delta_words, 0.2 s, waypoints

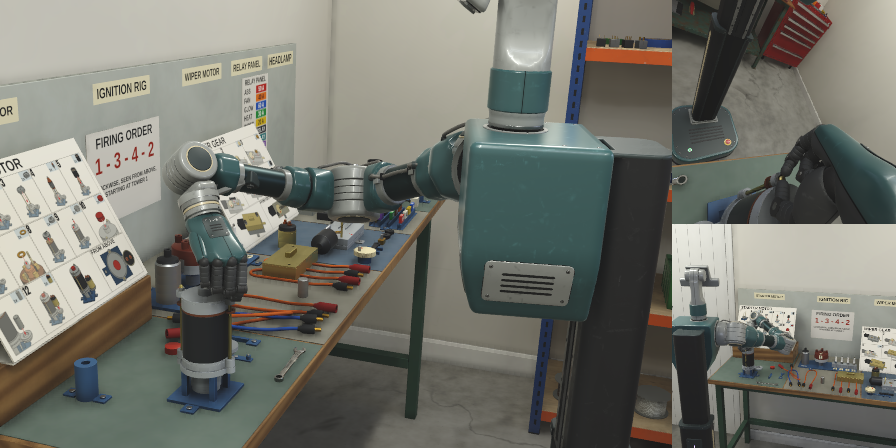R -154 480 1179, 1 100 1, 55 0 -84, 0, tips 17 34 106, 19 55 108, 7 44 69, -10 41 61, -22 40 56. Base. Camera 656, 1 28 96, 100 -4 0

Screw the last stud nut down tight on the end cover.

R down 1 cw 4t501508497i501492496m500500500r500500500l500500500 B500500500
